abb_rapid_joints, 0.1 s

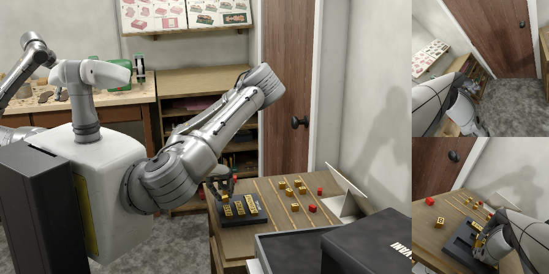R joints 109 28 -106 121 -106 97 -23, 464 -89 73, 13 -12 -98, 72 -67 18, 7, tips 16 34 134, 17 67 135, 7 49 68, -11 47 60. L joints -16 82 64 124 95 -100 25, 381 558 338, 0 0 -100, -100 0 0, 104, tips 9 10 133, 25 -112 135, 6 -113 135, -11 -113 131. Torso joints 685. Camera -527 -881 823, 70 60 -39, 64 -77 -5
T_ROB_R: MoveAbsJ [109.3,28.5,-105.8,121.1,-105.7,96.8,-23.1], vmax, fine, tool0;
T_ROB_R: g_MoveTo 7.1;
T_ROB_R: Set_thumb [15.9,34.5,133.8];
T_ROB_R: Set_index [16.9,66.8,135.2];
T_ROB_R: Set_middle [7.0,48.7,67.6];
T_ROB_R: Set_ring [-10.6,47.1,60.0];
T_ROB_L: MoveAbsJ [-16.0,82.3,63.9,124.3,95.5,-100.5,25.2], vmax, fine, tool0;
T_ROB_L: g_MoveTo 103.7;
T_ROB_L: Set_thumb [8.8,9.9,133.1];
T_ROB_L: Set_index [24.9,-112.5,134.8];
T_ROB_L: Set_middle [6.5,-112.6,135.3];
T_ROB_L: Set_ring [-11.4,-113.3,131.3];
Set_torso [685.1];

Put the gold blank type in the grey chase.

T_ROB_R: MoveAbsJ [108.1,27.7,-106.6,121.4,-106.8,96.8,-21.8], vmax, fine, tool0;
T_ROB_R: g_MoveTo 0.0;
T_ROB_R: Set_thumb [17.9,54.4,126.7];
T_ROB_R: Set_index [20.1,47.0,128.1];
T_ROB_R: Set_middle [6.9,48.2,67.4];
T_ROB_R: Set_ring [-10.6,47.2,60.0];
